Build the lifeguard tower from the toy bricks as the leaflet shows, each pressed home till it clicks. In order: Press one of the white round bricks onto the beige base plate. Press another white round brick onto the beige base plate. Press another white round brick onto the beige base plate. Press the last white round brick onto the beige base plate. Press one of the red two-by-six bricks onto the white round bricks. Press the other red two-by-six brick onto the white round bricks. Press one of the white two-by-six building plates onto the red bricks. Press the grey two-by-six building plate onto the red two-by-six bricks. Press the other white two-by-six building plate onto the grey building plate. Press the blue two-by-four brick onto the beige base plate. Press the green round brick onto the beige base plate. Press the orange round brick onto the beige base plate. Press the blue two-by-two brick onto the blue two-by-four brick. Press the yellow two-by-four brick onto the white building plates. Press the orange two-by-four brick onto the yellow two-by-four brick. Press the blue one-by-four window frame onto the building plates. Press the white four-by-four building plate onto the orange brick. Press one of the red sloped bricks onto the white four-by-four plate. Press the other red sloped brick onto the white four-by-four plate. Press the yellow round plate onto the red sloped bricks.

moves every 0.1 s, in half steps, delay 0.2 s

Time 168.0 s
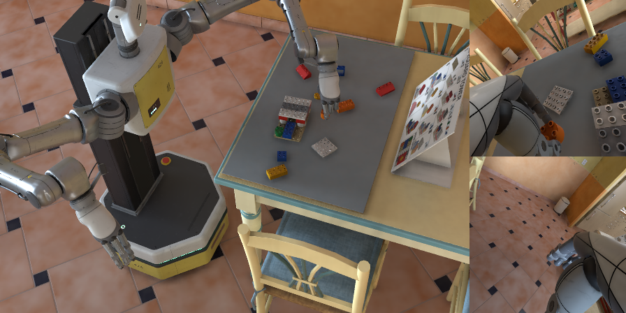C551 R400832448500600500564500423104t509490633i525612635m507613635r489613631e309804506 L553883601501600500490500599014t515472634i517430635m507453571r489455563e515820704

L453474479500520500500t502480494m500499498r500498499
L436470470500528500500t502480494m500498499
L427472466500534500500t502480494
L424488463500536500500t502480494e509496472
L427508463500534500500t502480494e511504466
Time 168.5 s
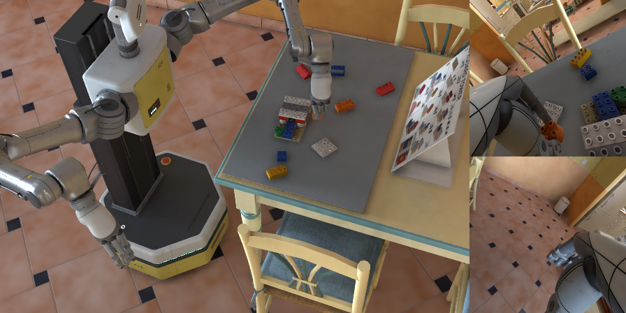C551 R400832448500600500564500423104t509490633i525612635m507613635r489613631e309804506 L544878596501600500505500600015t515471634i516430635m507451568r489453560e515818703

L441528472500528500500t502480494e511514472
L456538481500520500500t502480494
L475540491499510501500t502480494
L489534497499504501500t502480494
L497520503t502480494
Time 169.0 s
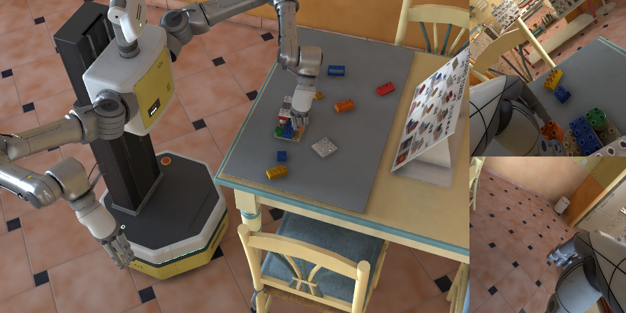C551 R400832448500600500564500423104t509490633i525612635m507613635r489613631e309804506 L528883588502600500530499596015t515471634i516430635m507451568r489453560e518820696

Lt502480494
Lt502480494
L499498501t502480494
Lt502480494
L501500501t502480494
L503506503t502480494
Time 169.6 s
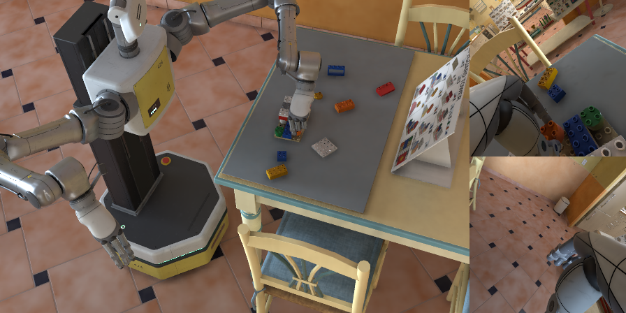C551 R400832448500600500564500423104t509490633i525612635m507613635r489613631e309804506 L528887588502600500530500595015t515471634i516430635m507451568r489453560e518823695

L500520503t501480494
L497532503t501480494
L497528503t501480494
L497516503t501480494
Lt501480494
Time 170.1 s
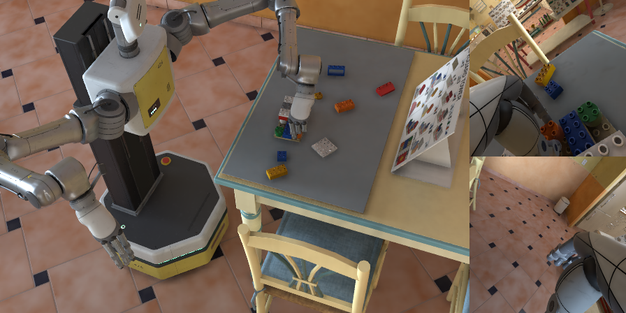C551 R400832448500600500564500423104t509490633i525612635m507613635r489613631e309804506 L528892588501600500530500595015t515471634i516430635m507451568r489453560e519825695

Lt501480494
Lt501480494
Lt501480494
L500500503t502476492i504523492
L500504503t503468489i505530488
L500508503t503467488i505532487
L499510501t503467487i504533486
